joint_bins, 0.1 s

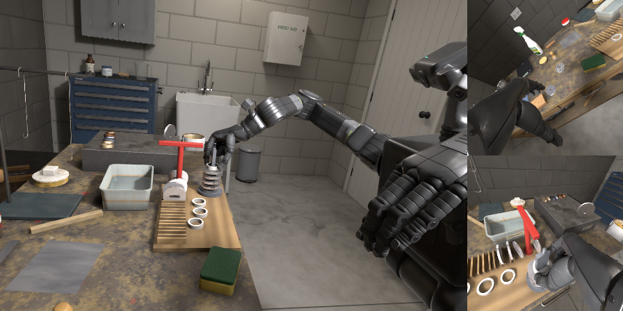R joints 133 64 -115 119 -117 70 -66, 550 -280 105, 34 35 -87, 72 -70 0, 21, tips 15 20 124, 15 68 125, 7 44 66, -10 42 59, -21 40 53. L joints -26 110 84 123 100 -95 53, 381 281 238, 0 0 -100, -100 0 0, 96, tips 15 12 123, 21 -106 124, 4 -106 125, -13 -107 122, -28 -104 102. Torso joints 178. Base. Camera 657 542 411, -19 -93 -32, -98 16 12

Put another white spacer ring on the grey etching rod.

128 128 128 128 128 128 128 16 128 127 128 128 129 128 128 128 128 128 128 128 128 128 128 128 128 128 128 128 128 128 255 128 128 128 128 128 128 128 128 128 128 128 128 128 128 128 128 128 128 128
